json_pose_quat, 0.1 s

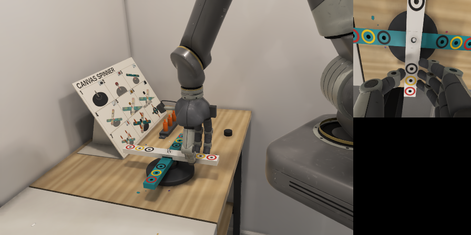R 417 129 81, 3 -1 -100, 55 -83 3, 26, tips 0 -28 175, 30 23 178, 0 22 178, -30 21 178. Base. Camera -157 606 508, 74 -55 -39, -61 -79 -6
{"arm": {"position": [0.417, 0.129, 0.081], "rotation": [0.010, 0.958, 0.287, 0.011], "gripper": 0.026, "thumb": [0.000, -0.028, 0.175], "index": [0.030, 0.023, 0.178], "middle": [0.000, 0.022, 0.178], "ring": [-0.030, 0.021, 0.178]}, "base": [0.000, 0.000, 0.000]}

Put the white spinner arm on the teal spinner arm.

{"arm": {"position": [0.417, 0.129, 0.079], "rotation": [0.010, 0.958, 0.287, 0.013], "gripper": 0.012, "thumb": [0.000, -0.008, 0.169], "index": [0.030, 0.012, 0.175], "middle": [0.000, 0.013, 0.175], "ring": [-0.030, 0.011, 0.175]}}
